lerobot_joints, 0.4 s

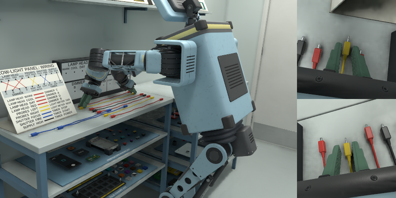R joints 111 1 -121 56 80 -103 -33, 578 -182 872, -1 -74 -67, -100 2 -1, 23. L joints 111 17 -111 70 72 -99 -36, 584 246 871, 1 62 -79, 100 -1 1, 21. Torso joints 435. Base. Camera -549 1256 1338, 55 -79 -27, -81 -58 5
{"right_j1.pos": 111.3, "right_j2.pos": 0.7, "right_j3.pos": -121.2, "right_j4.pos": 56.4, "right_j5.pos": 79.5, "right_j6.pos": -103.0, "right_j7.pos": -32.5, "right_grip.pos": 21, "left_j1.pos": 110.9, "left_j2.pos": 17.3, "left_j3.pos": -111.4, "left_j4.pos": 69.7, "left_j5.pos": 72.2, "left_j6.pos": -98.9, "left_j7.pos": -36.2, "left_grip.pos": 19, "t1.pos": 435.3, "forward.pos": 0.0, "left.pos": 0.0, "turn_left.pos": 0.0}

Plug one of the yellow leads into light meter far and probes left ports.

{"right_j1.pos": 110.5, "right_j2.pos": 0.2, "right_j3.pos": -121.3, "right_j4.pos": 55.4, "right_j5.pos": 79.1, "right_j6.pos": -102.5, "right_j7.pos": -32.7, "right_grip.pos": 21, "left_j1.pos": 110.2, "left_j2.pos": 17.1, "left_j3.pos": -111.5, "left_j4.pos": 68.9, "left_j5.pos": 71.8, "left_j6.pos": -98.3, "left_j7.pos": -36.2, "left_grip.pos": 19, "t1.pos": 435.3, "forward.pos": -0.1, "left.pos": 0.0, "turn_left.pos": 0.0}
